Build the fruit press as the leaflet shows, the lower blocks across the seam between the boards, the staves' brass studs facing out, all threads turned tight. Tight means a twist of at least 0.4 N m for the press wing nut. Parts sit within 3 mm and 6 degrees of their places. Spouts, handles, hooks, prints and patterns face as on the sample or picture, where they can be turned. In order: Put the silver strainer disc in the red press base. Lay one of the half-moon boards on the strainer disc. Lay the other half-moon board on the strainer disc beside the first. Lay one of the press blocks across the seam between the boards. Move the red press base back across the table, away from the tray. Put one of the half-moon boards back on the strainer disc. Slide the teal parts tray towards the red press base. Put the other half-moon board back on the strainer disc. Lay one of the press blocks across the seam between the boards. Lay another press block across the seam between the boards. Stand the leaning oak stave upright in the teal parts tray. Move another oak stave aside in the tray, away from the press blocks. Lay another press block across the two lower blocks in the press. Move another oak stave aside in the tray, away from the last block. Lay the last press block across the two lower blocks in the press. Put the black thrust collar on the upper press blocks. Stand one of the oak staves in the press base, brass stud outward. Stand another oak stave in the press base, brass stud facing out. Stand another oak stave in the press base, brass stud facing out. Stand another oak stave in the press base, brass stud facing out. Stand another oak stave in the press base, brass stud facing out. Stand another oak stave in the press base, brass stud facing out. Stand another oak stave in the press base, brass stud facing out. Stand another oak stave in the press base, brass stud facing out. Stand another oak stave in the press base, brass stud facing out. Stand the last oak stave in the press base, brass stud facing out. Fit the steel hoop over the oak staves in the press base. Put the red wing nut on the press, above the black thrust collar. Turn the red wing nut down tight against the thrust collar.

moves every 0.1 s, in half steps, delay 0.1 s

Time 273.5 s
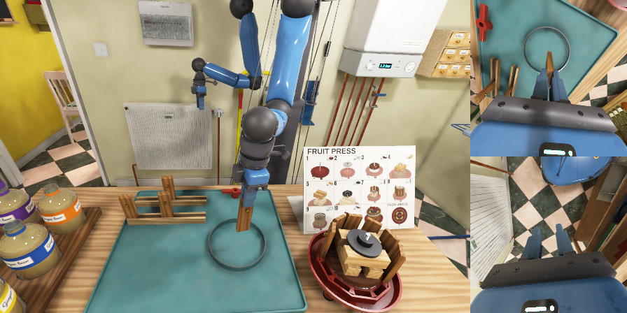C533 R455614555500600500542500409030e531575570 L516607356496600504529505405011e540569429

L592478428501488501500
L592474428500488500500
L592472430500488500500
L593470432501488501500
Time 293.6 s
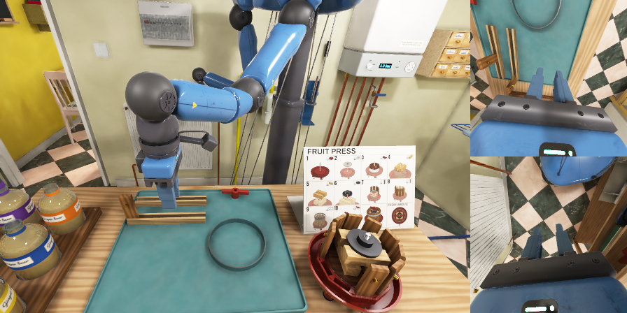C533 R455626555500600500542500409030e531587570 L468588339501600506503506400024e509546402

L401482571503496503500
L404486577504496501500
L407488580503496500500
L411492581500496500500
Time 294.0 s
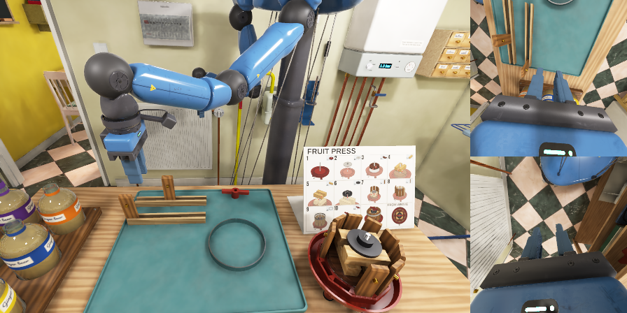C533 R455626555500600500542500409030e531587570 L445584354500600508506508400024e498543408

L415494580
L428496570501498501500
L444500557
L463504540
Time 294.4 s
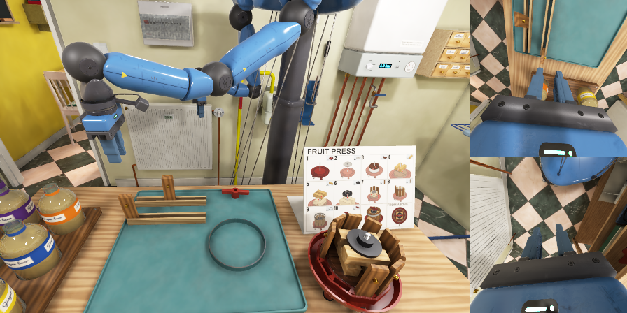C533 R454626555500600500542500409030e531587570 L427583371500600508508508401024e488540416

L477506523
L492504509
hold
L500500500
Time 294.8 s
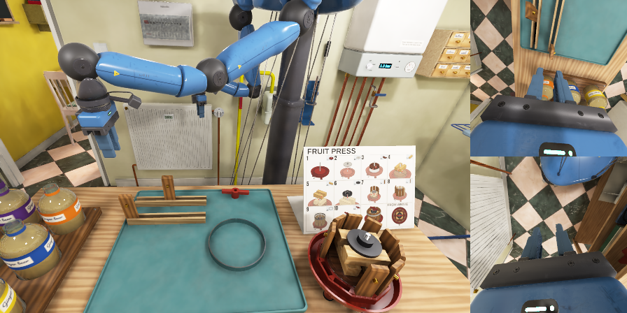C533 R454626555500600500542500409030e531587570 L421584377500600508509508401024e485538419

hold
hold
R500506500e500506500 L500506500e500506500
R500518500e500520500 L500518500e500520500
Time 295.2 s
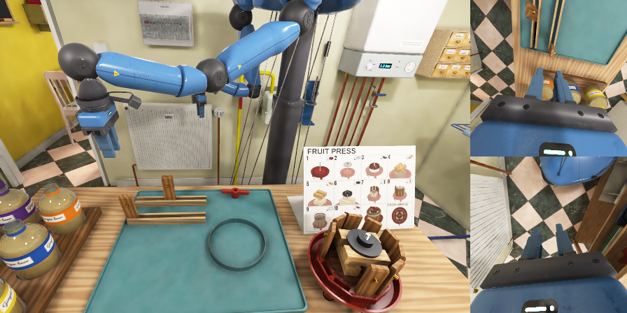C533 R454626555500600500542500409030e531587570 L421584377499600508509508401024e485538419

R501532501e500534500 L500532500e500534500
R501542501e500540500 L500542500e500542500
R500550500e503540500 L500550500e501544501
R500550500e503540500 L500550500e501542501
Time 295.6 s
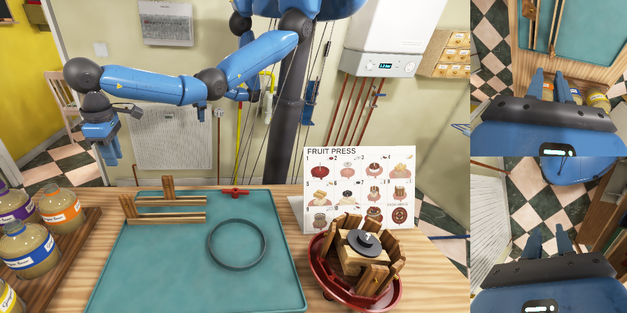C533 R455634555500600500542500409030e531594570 L421592377499600508509508401024e485545419

R500544500e500540500 L500542500e500542500
R500538500e500542500 L500538500e500542500
R500538500e500542500 L500538500e500542500
R500542500e500542500 L500542500e500542500
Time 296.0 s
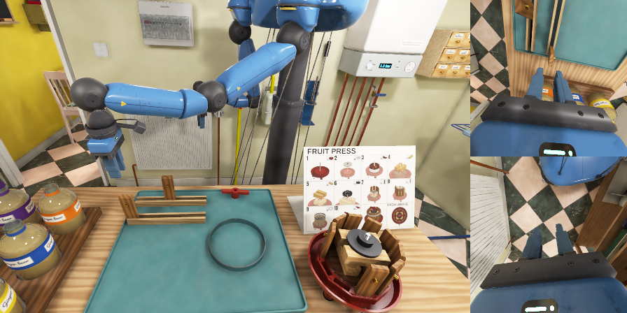C533 R455644555500600500542500409030e531603570 L421602377499600508508508401024e485554419

R500542500e500542500 L500542500e500542500
R500540500e500542500 L501540501e500542500
R500538500e500542500 L501538501e500542500
R500540500e500542500 L500540500e500542500
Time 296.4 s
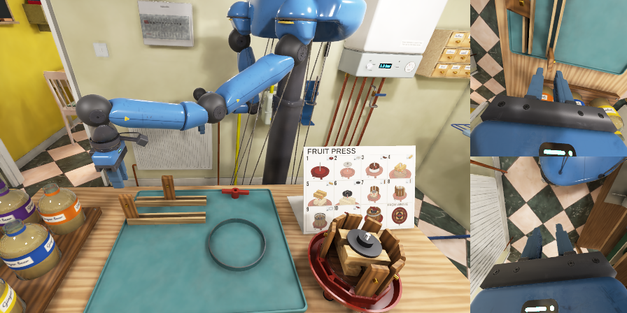C533 R455654555500600500542500409030e531612570 L421611377500600508508508401024e485564419

R500540500e500542500 L500540500e500542500
R500534500e497542500 L500534500e500540500
R500520500e496534499 L500520500e499530499
L500506500
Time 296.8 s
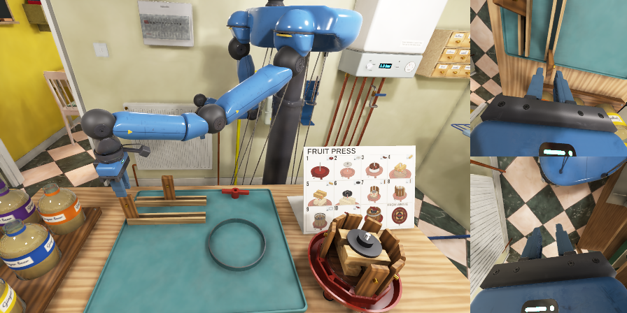C533 R454662555500600500542500409030e531621570 L421620377500600508508508401024e485573419

hold
hold
hold
hold
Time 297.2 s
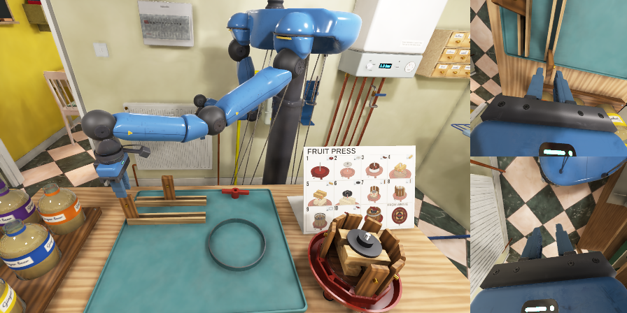C533 R455662555500600500542500409030e531623570 L421620377499600508508508401024e485574419

L500518500
L501532501
L503532500
L500522500
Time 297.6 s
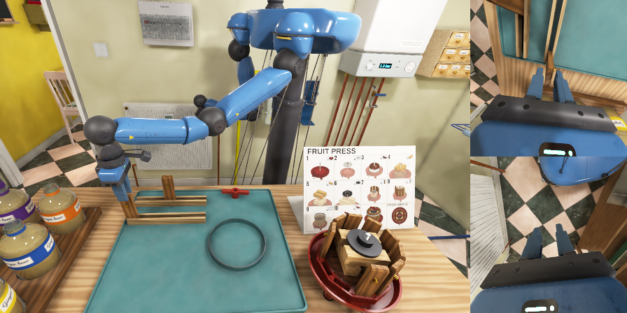C533 R454662555500600500542500409030e531623570 L421624377500600508508508401024e485575419

L500512500
hold
hold
L500500500500500500476
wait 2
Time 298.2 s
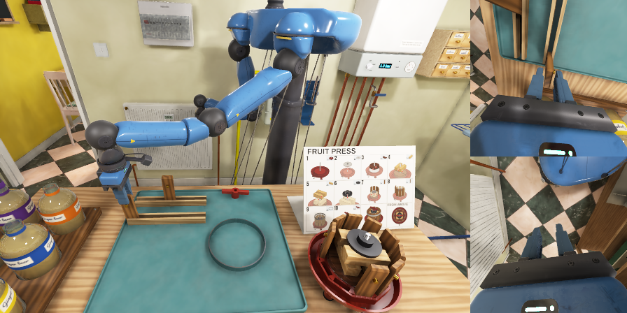C533 R455662555500600500542500409030e531623570 L421626377500600508508508401024e486576419

hold
hold
hold
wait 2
R500498500 L501496501
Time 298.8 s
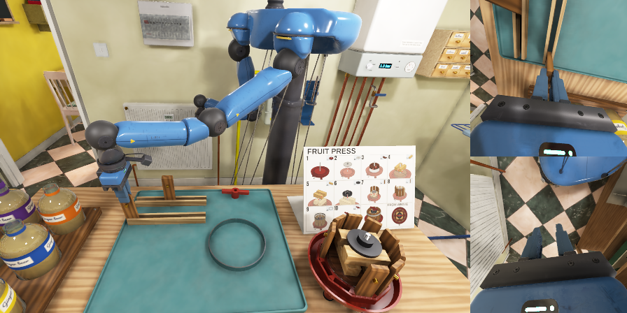C533 R455662555500600500542500409030e531623570 L421626377500600508508508401011e486576419

R500490500e500490500 L501488501e500492500
R500480500e500478500 L500478500e500478500
R501470501e500468500 L500468500e499466499
R501460501e500462500 L501460501e500462500
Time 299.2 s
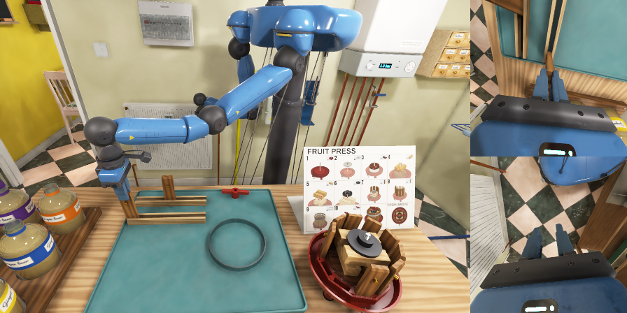C533 R454659555500600500542500409030e530621570 L421623377500600508508508401011e486574419

R500450500e497458500 L501450501e500458500
R500446500e497458500 L500446500e499454499
R500454500e499460499 L500452500e499456499
R500460500e500460500 L500458500e500460500
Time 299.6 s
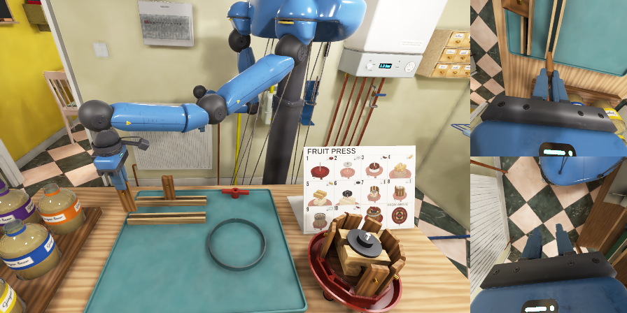C533 R455648555500600500542500409030e530612570 L421612377499600508508508401011e485565419

R500460500e500460500 L500460500e500460500
R500460500e500460500 L500460500e500460500
R500460500e500460500 L500460500e500460500
R501462501e500460500 L500460500e500460500
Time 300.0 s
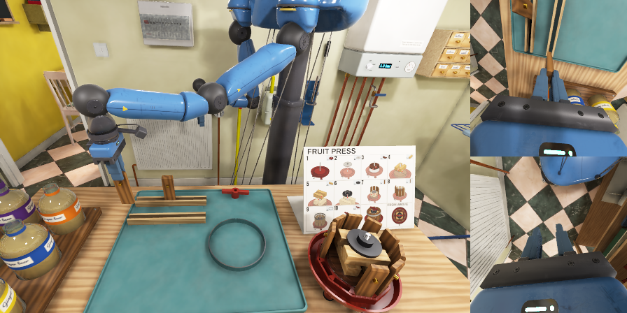C533 R454639555500600500542500409030e530603570 L421603377500600508508508401011e485556419

R501460501e500460500 L500458500e500460500
R500462500e500460500 L501460501e500462500
R500460500e500460500 L501460501e500460500
R500460500e500460500 L500460500e500460500
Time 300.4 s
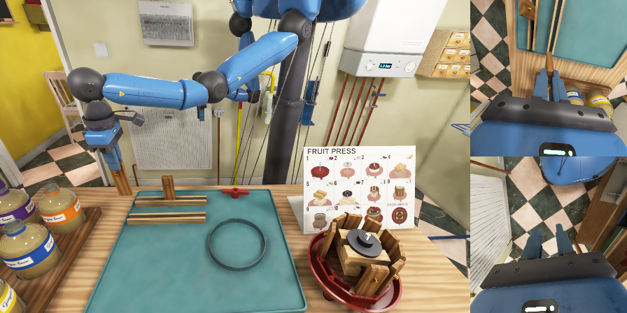C533 R454630555500600500542500409030e530595570 L421595377500600508508508401011e485547419

R500460500e500460500 L500458500e500460500
R500460500e500460500 L500460500e500460500
R501460501e500460500 L500460500e500460500
R501460501e500460500 L500460500e500460500
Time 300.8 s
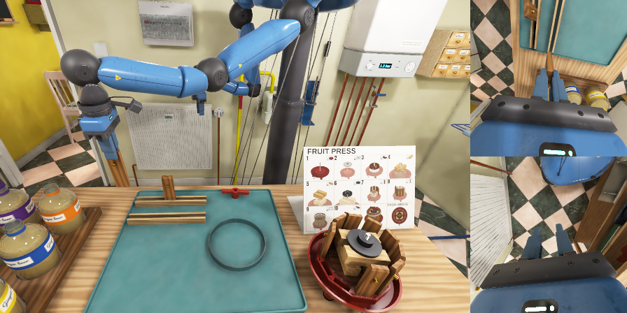C533 R454621555500600500542500409030e530586570 L421586377500600508509508401011e485538419

R500462500e500460500 L500460500e500460500
R500460500e500460500 L501460501e500460500
R500464500e501458501 L501464501e500462500
R500472500e504458501 L500472500e501462501
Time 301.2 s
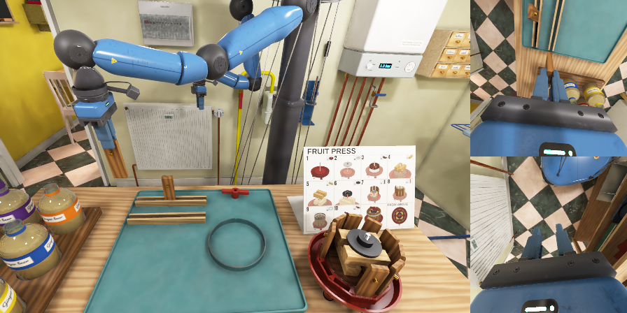C533 R454613555500600500542500409030e530577570 L421577377500600508508508401011e485529419

R501484501e504474501 L500484500e500476500
hold
hold
hold
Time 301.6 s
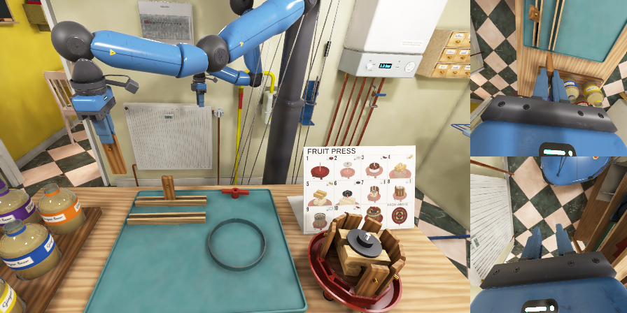C533 R455610556500600500542500409030e531571570 L421574377499600508508508401011e486524419

hold
hold
L517498494500502500500
L535502487500504500500
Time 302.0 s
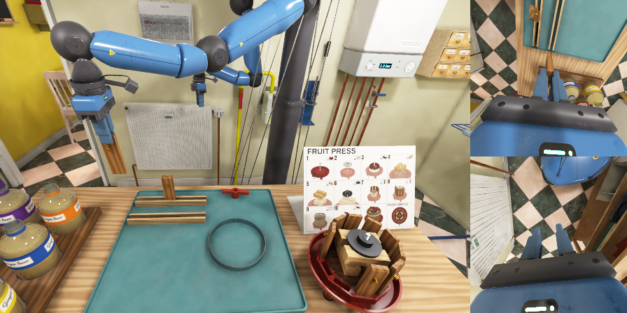C533 R454610556500600500542500409030e531571570 L421574377500600508508508401011e485524419

R501500499 L554508477500506500500
L571514469501508499500
L586522459501510499500
L595530453501512499500
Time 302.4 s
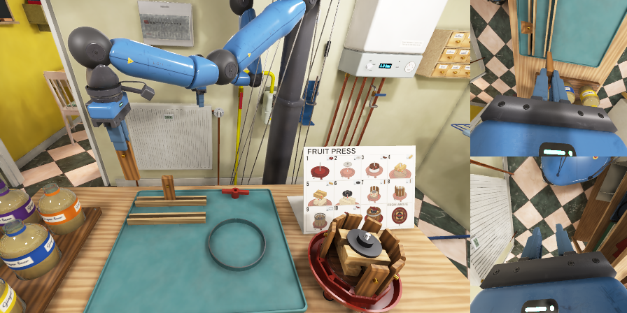C533 R454610555500600500542500409030e531571570 L434577372500600509503509400011e492532418

L599532452501514499500
L600532450500516497500
L602534452499518499500
L602534452499518499500
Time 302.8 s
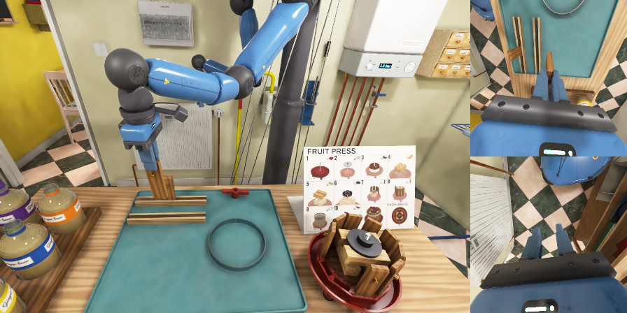C533 R455610555500600500542500409030e531571570 L456584361502600509492509401011e505542415

L602530452500518497500
L602526452500518497500
L606522453500520497500
L607518454500520497500
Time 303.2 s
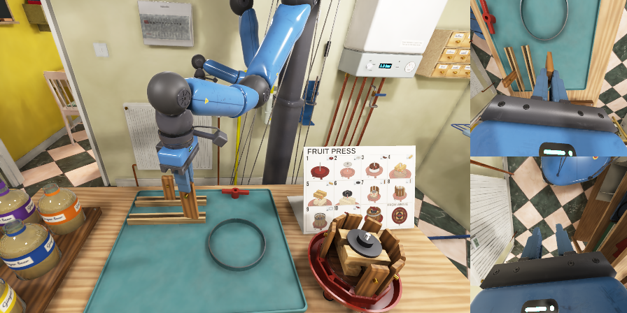C533 R455610555500600500542500409030e531571570 L479591350504600508478509403011e516547413

L609514456500520497500
L609512459499520499500
L609514461499520499500
L610514463500520497500
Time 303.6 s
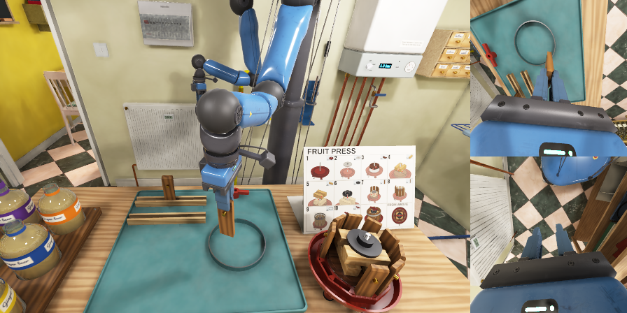C533 R455610555500600500542500409030e531571570 L503595341507600507463509407011e527550410

L612514464500520497500
L612518467499520499500
L610520468499518499500
L612522470499518496500
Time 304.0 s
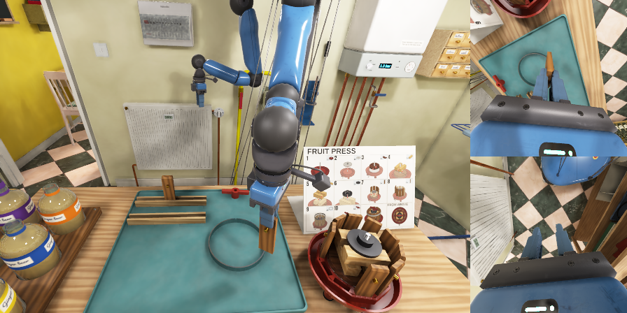C533 R455610555500600500542500409030e531571570 L528599334509599506450510414011e538551408

L612524473499516496500
L609526473499516499500
L607526474499514499500
L602526477499512499500
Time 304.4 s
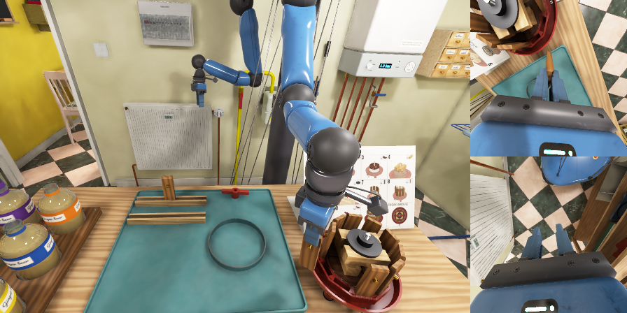C533 R455610555500600500542500409030e531571570 L552604328511599504440510421011e548550405

L585524480499510499500
L566520484499508499500
L544516490499506499500
L524512496
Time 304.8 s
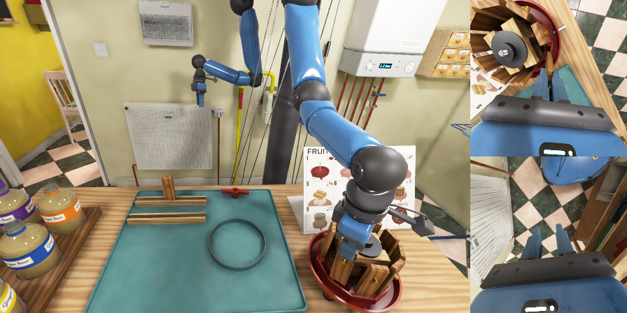C533 R455610555500600500542500409030e531571570 L570610324512599503434510425011e556547402

L508504497
L501500499
L500500500
hold
hold
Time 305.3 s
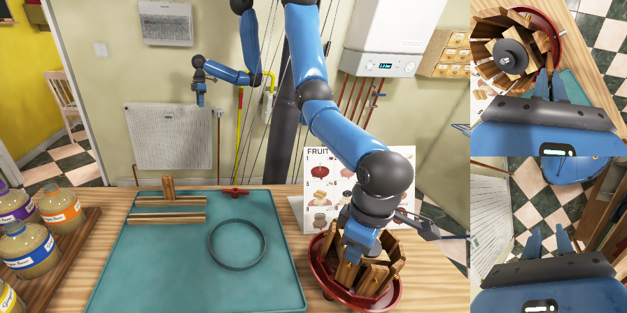C533 R455610555500600500542500409030e531571570 L572611323512599503434510426011e558546401

hold
L501504501
L501508501
L501510501497500500500
L497506500
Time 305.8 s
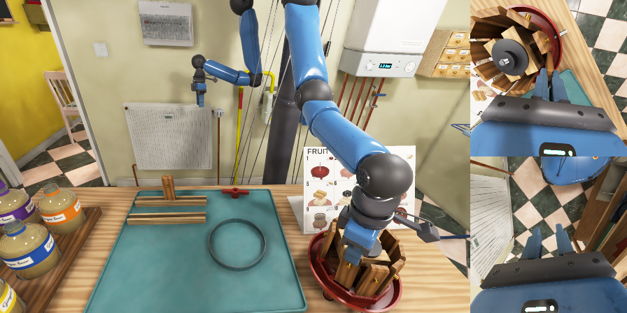C533 R455610555500600500542500409030e531571570 L572612323512599502434510426011e558546401

L494502500
L494500500
L494502500500500503500
L499502501499500507500
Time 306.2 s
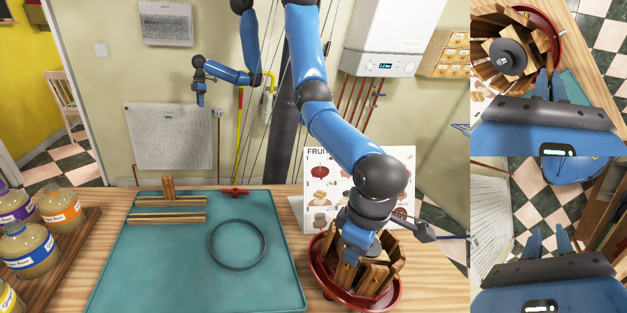C533 R455610555500600500542500409030e531571570 L572613323513599502434510426011e557547402

L501504501499500510500
L504506501497500511500
L504506501499500510500
L504506501497498508500
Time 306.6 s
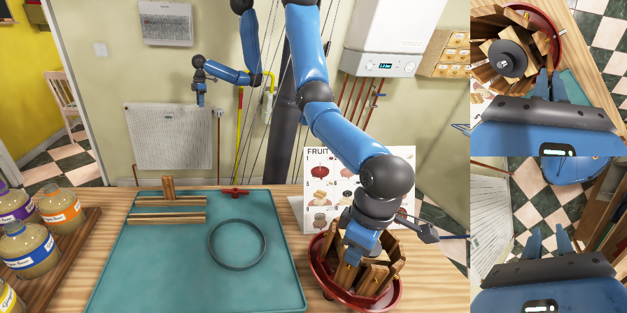C533 R455610555500600500542500409030e531571570 L573614324508600501433506426011e559547402

L504506501497498508500
L504508501497500508500
L504508501499500507500
L506508500499500507500
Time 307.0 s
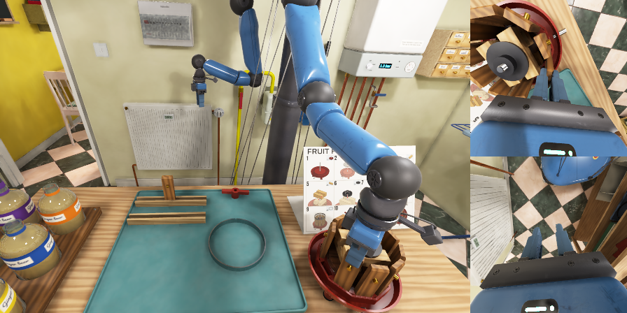C533 R455610555500600500542500409030e531571570 L574616324504600499433502425011e561548403

L507508501
L504508501499500504500
L501510501
L500508500500500500510
